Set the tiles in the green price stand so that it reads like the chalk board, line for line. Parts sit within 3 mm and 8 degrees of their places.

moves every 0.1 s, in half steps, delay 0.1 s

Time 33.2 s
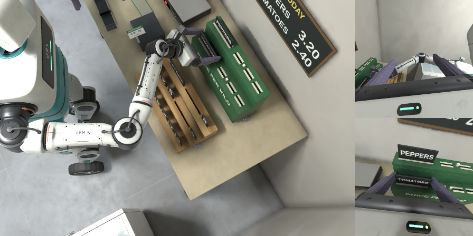C575 R530787399572558538547500411119e460742301 L446700384542520411418465454128e401746486

hold
R500500500500500500510
R500500500500500500503
R497498499
R487490493
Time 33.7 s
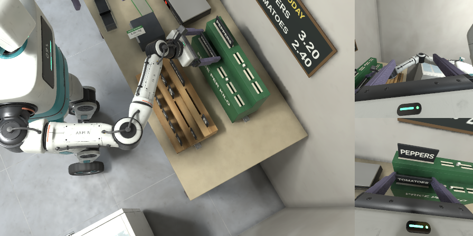C575 R530788399572558538547500411128e460742301 L446700384542520411418465454128e401746486

R478480487
R472478485
R475482486
R486490494
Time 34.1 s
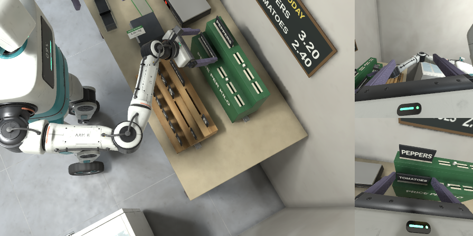C575 R525784396572558538547500412122e460740297 L446700384542520411418465454128e401746486

R497496499
hold
R500500500
R498502496500500500460
